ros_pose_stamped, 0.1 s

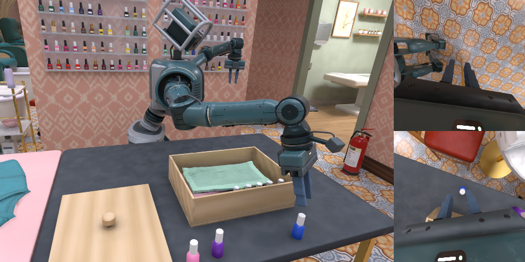R 394 -739 110, 24 -19 -95, -62 -79 0, 32. L 335 264 195, 0 0 -100, 100 0 0, 23. Base. Camera 130 -1252 457, 1 93 -36, 100 1 6
right_pose: {position: {x: 0.3943, y: -0.7388, z: 0.1096}, orientation: {x: 0.934, y: -0.321, z: 0.148, w: 0.053}}
right_gripper: {position: 0.0317}
left_pose: {position: {x: 0.3352, y: 0.2638, z: 0.1950}, orientation: {x: 0.708, y: 0.707, z: 0.001, w: 0.001}}
left_gripper: {position: 0.0231}
base: {forward: 0.0000, left: 0.0000, turn_left: 0.000}

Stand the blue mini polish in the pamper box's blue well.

right_pose: {position: {x: 0.3939, y: -0.7456, z: 0.0970}, orientation: {x: 0.918, y: -0.363, z: 0.145, w: 0.061}}
base: {forward: 0.0001, left: 0.0000, turn_left: 0.000}
